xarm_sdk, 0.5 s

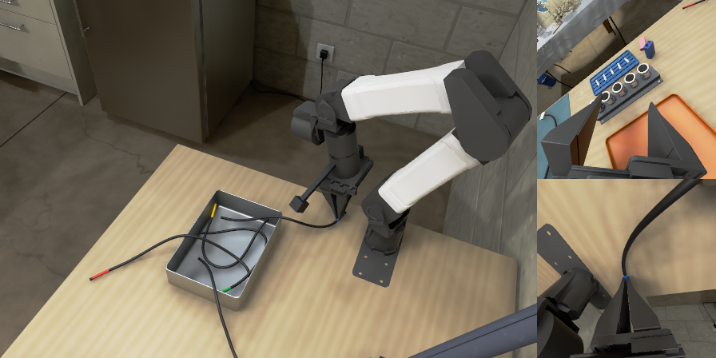R 155 -313 817, -26 -8 -96, 94 -23 -23, 3. L 290 314 904, 82 -17 -55, -50 -67 -55, 75. Camera 98 302 1545, 22 -65 -73, -92 -38 6
right.set_servo_cartesian([155.4, -313.1, 817.2, -166.5, 7.9, 78.0])
right.set_gripper_position(36)
left.set_servo_cartesian([290.4, 313.6, 903.6, -135.0, -39.4, -69.4])
left.set_gripper_position(850)

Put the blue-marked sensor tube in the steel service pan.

right.set_servo_cartesian([196.8, -292.9, 874.5, -177.8, 10.0, 103.7])
right.set_gripper_position(0)
left.set_servo_cartesian([290.4, 313.7, 903.6, -135.0, -39.4, -69.3])
